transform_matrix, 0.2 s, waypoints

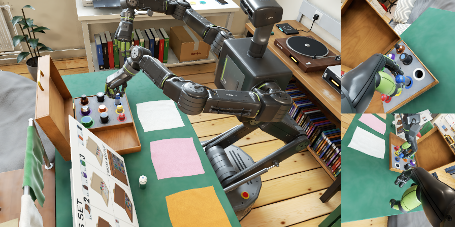R 472 -348 920, 0 1 -100, 43 90 1, 40, tips 15 19 124, 24 74 125, 6 75 125, -10 40 66, -22 39 59. L 567 -121 856, 0 3 -100, -100 9 0, 16, tips 15 -28 124, 24 -59 125, 7 -60 125, -10 -43 56, -22 -42 51. Base. Camera 672 798 1635, -27 -67 -69, -95 30 8
right matrix: -0.902 0.432 -0.004 0.472 0.432 0.902 0.010 -0.348 0.008 0.007 -1.000 0.920; gripper: 0.040; thumb: 0.015 0.019 0.124; index: 0.024 0.074 0.125; middle: 0.006 0.075 0.125; ring: -0.010 0.040 0.066; little: -0.022 0.039 0.059
left matrix: -0.086 -0.996 -0.001 0.567 -0.996 0.086 0.025 -0.121 -0.025 0.004 -1.000 0.856; gripper: 0.016; thumb: 0.015 -0.028 0.124; index: 0.024 -0.059 0.125; middle: 0.007 -0.060 0.125; ring: -0.010 -0.043 0.056; little: -0.022 -0.042 0.051
base: 0.000 0.000 0.000

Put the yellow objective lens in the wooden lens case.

right matrix: -0.902 0.432 -0.004 0.472 0.432 0.902 0.010 -0.349 0.009 0.008 -1.000 0.920
left matrix: -0.086 -0.996 -0.006 0.566 -0.995 0.086 0.041 -0.120 -0.040 0.009 -0.999 0.855; gripper: 0.001; thumb: 0.016 -0.043 0.121; index: 0.023 -0.052 0.122; middle: 0.006 -0.054 0.122; ring: -0.011 -0.042 0.056; little: -0.021 -0.041 0.052
